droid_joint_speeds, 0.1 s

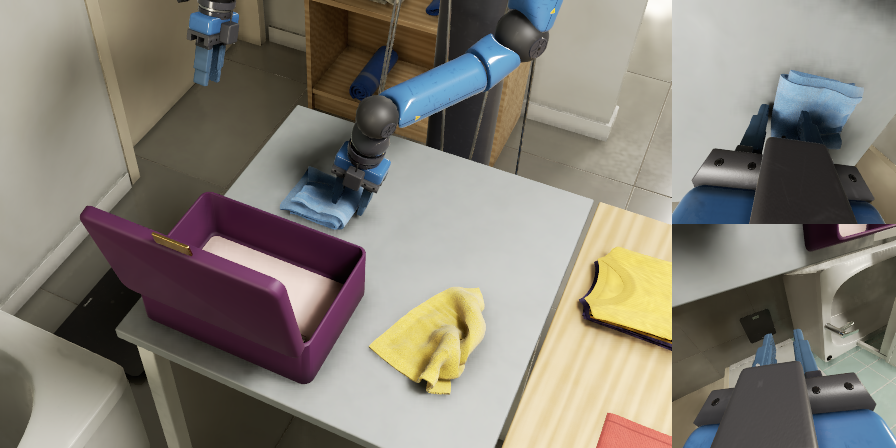R joints 22 -6 126 8 -98 -109, 437 -325 212, 38 0 -92, 92 0 38, 28. L joints -28 6 82 8 -78 33, 437 -11 31, 7 -19 -98, 10 -98 20, 43. Torso joints 774. Base. Camera 1448 541 1225, -58 -34 -74, -50 87 0

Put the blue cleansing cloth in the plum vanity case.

[0.00, 0.00, 0.00, 0.00, 0.00, 0.00, 0.70, -0.03, 0.05, -0.16, 0.00, 0.12, 0.02, 0.54, 0.000, 0.000, 0.000, 0.00]
